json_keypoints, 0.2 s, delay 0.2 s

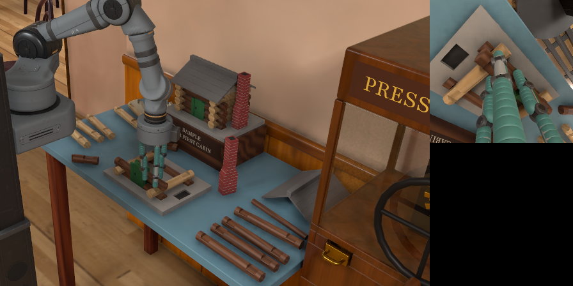R 326 -191 75, -1 1 -100, -100 1 1, 39. Base. Camera -585 -1221 997, 65 57 -50, 69 -73 7
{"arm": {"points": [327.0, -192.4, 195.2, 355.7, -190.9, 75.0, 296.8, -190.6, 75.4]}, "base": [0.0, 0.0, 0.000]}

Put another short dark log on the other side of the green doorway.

{"arm": {"points": [326.8, -191.5, 178.8, 350.9, -190.4, 58.7, 301.9, -190.2, 58.9]}, "base": [0.0, 0.1, 0.000]}
